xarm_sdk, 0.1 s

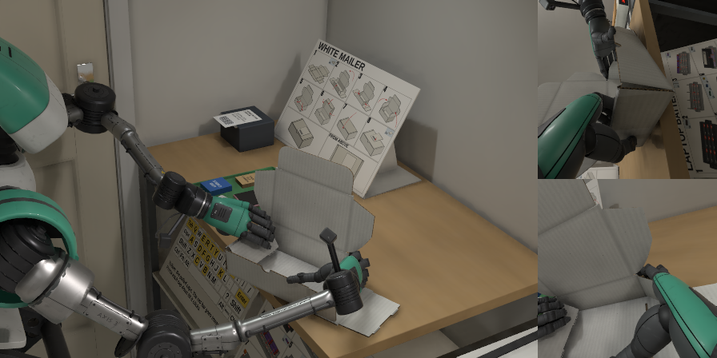R 654 -181 872, -23 83 -51, 97 25 -5, 96, tips 21 -37 106, 22 130 107, 4 130 108, -12 131 104, -31 125 83. L 583 -5 857, 67 22 -71, -47 86 -17, 27, tips 15 -41 123, 21 -85 126, 4 -79 125, -13 -80 122, -28 -76 110. Base. Camera -13 -1390 1834, 36 80 -48, 92 -40 2
right.set_servo_cartesian([653.5, -180.9, 872.0, -174.8, -59.0, 99.8])
right.set_gripper_position(850)
right.move_thumb(20.7, -37.1, 105.8)
right.move_index(21.6, 129.8, 107.0)
right.move_middle(3.8, 130.3, 108.0)
right.move_ring(-12.5, 131.2, 104.1)
right.move_little(-30.7, 125.2, 83.1)
left.set_servo_cartesian([582.6, -4.6, 856.9, -166.3, 42.9, -141.9])
left.set_gripper_position(236)
left.move_thumb(15.4, -40.5, 123.2)
left.move_index(20.8, -84.9, 125.6)
left.move_middle(4.0, -79.4, 124.6)
left.move_ring(-12.7, -80.3, 121.6)
left.move_little(-28.5, -76.2, 110.5)
base.move(0.0, 0.0, 0.0)

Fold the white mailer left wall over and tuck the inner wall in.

right.set_servo_cartesian([655.0, -178.8, 860.2, -179.1, -59.2, 103.8])
right.set_gripper_position(846)
right.move_thumb(-1.1, -26.9, 110.7)
right.move_index(22.5, 129.6, 107.5)
right.move_middle(3.9, 130.5, 108.4)
right.move_ring(-12.4, 130.2, 103.9)
right.move_little(-30.5, 125.3, 83.2)
left.set_servo_cartesian([584.3, -7.0, 856.7, -166.2, 42.8, -142.0])
left.set_gripper_position(0)
left.move_thumb(19.9, -73.7, 105.1)
left.move_index(20.8, -67.6, 124.0)
left.move_middle(4.0, -68.4, 122.6)
left.move_ring(-12.7, -78.1, 121.1)
left.move_little(-27.6, -83.2, 109.1)
base.move(0.1, 0.0, 0.0)
